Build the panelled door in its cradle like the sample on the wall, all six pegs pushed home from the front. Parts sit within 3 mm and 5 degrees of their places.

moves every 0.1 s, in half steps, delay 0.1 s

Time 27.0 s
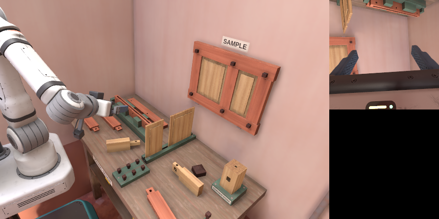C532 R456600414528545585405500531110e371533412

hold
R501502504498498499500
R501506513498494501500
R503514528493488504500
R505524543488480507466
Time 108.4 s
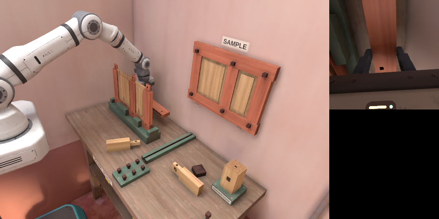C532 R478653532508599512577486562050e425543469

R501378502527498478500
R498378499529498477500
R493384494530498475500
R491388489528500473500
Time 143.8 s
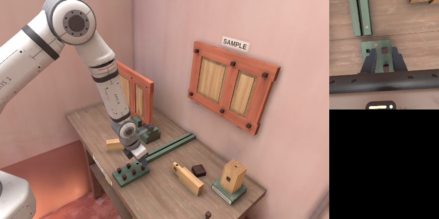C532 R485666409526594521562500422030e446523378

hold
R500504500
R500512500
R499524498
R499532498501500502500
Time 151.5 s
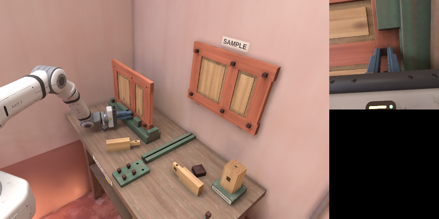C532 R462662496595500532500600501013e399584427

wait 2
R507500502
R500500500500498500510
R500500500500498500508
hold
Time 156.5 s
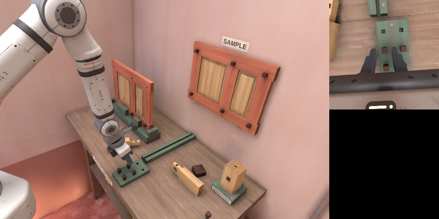C532 R469666411525595520562500422030e439521383

R500516500
R500526500500498500500
R502532499
R502528499
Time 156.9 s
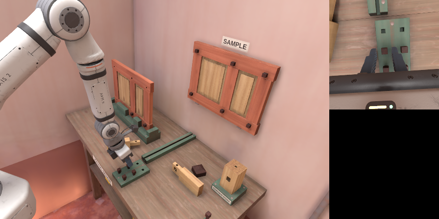C532 R469670411525595521563500422030e440523385

R500520500
R500508500
hold
R500500500
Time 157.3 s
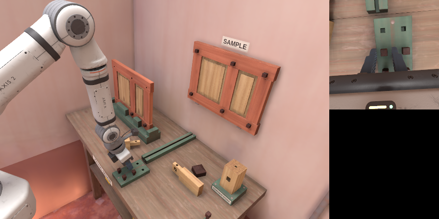C532 R469673411525595521563500422030e442527386

R500500500501500502470
hold
R500500500500500500500
hold
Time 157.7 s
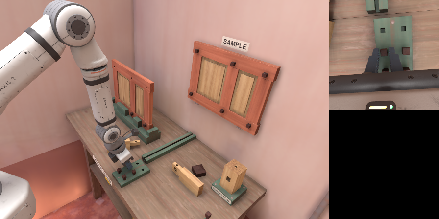C532 R469674411524595521563501422020e443527386

hold
hold
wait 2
R499488498
R498474501
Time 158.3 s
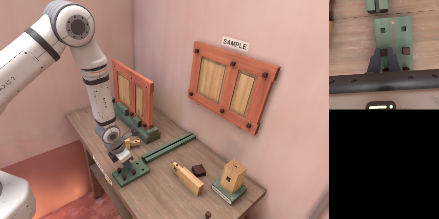C532 R469674411525595521563501422013e442527386

R491460517502494496500
R480454539503488490500
R462452564503478482500
R451450580504474476500
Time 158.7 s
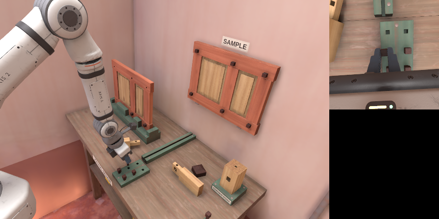C532 R467667414527594523566500425013e437521386

R443450582504470473500
R440452579503470472500
R439456574502472470500
R438458570501474469500
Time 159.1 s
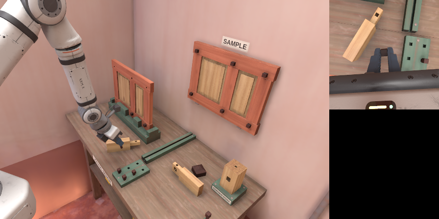C532 R456657430538587531578488439013e422516392

R438462563499474467500
R439466559499474467500
R442470559499476467500
R443476561501478466500
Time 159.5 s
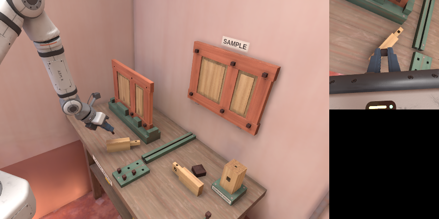C532 R444649443550577539583469454013e407514398

R445484562500478464500
R447494565500478464500
R451500570501478466500
R451506570503478465500
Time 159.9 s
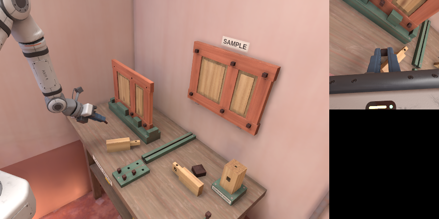C532 R433645456560564548580449467013e394518405

R453508573503478465500
R456510573500478464500
R460512575500478464500
R463514576500478464500
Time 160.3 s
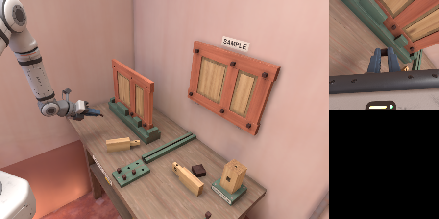C532 R423647471566548558569431478013e384529413

R467516577501478466500
R473516578498478466500
R478520582498478466500
R485522587497478464500
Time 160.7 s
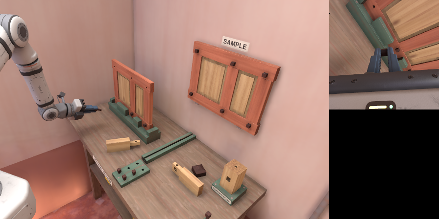C532 R416650487566531568552415488013e379543420

R497526592498478463500
R508530596498480463500
R519532595498480466500
R525530592497482464500
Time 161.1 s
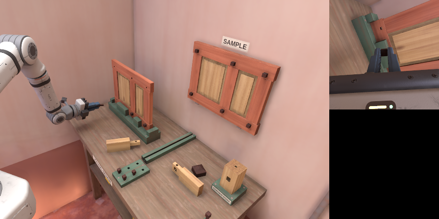C532 R415655506562516577529405496013e380560426

R535524582498484466500
R538522570499486470500
R534514549498490478500
R525508531498496488500
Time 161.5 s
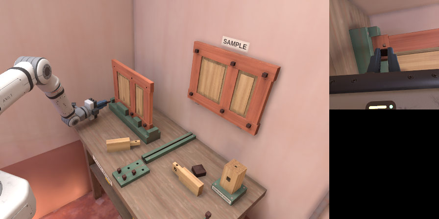C532 R421661523556503583506400499013e387579428

R514500514499498496500
hold
R502500499
hold
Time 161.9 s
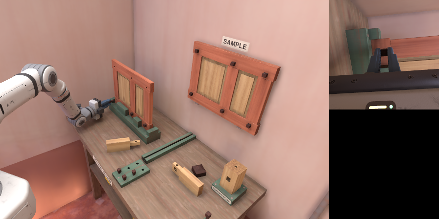C532 R424662527554500584501400500013e390583428

hold
hold
R509500505
R516500510502502499500
R517500512
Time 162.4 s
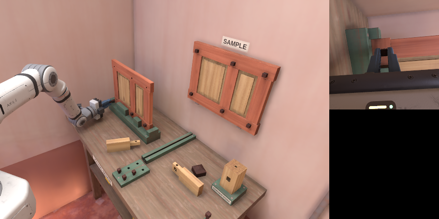C532 R425662528554500584501400500013e390584428

R513500510
R511500507
R509502505
R505498503
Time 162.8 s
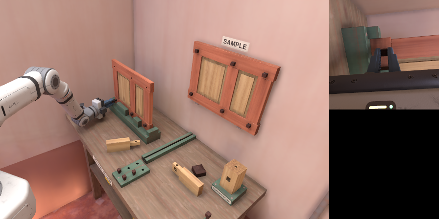C532 R428662530554499584500400499013e391586428

R505494503
R509496505
R509500505
R509502505500500500500
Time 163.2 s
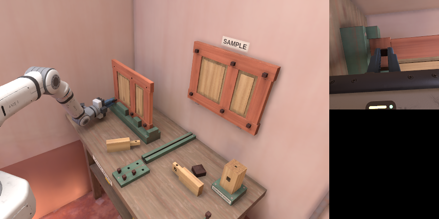C532 R429662530554500584500400499013e392586428

hold
R508500504
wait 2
R513500507
R520500512
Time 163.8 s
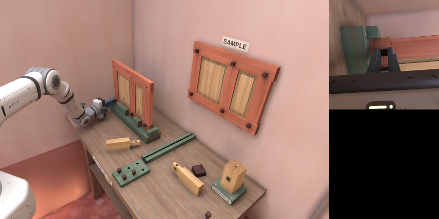C532 R429662530554499584500400499013e392586428

R522500515
R522500515
R521500514
R520500512
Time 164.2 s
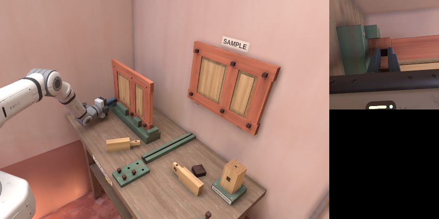C532 R431662532554499584500400499013e394588428

R517500509
hold
hold
R507500502
R503500500500502500510
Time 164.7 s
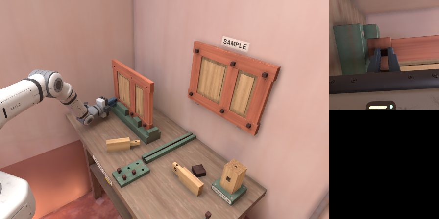C532 R432662533553499585500400499013e395589428

R500500500500502500508
hold
hold
R499498498
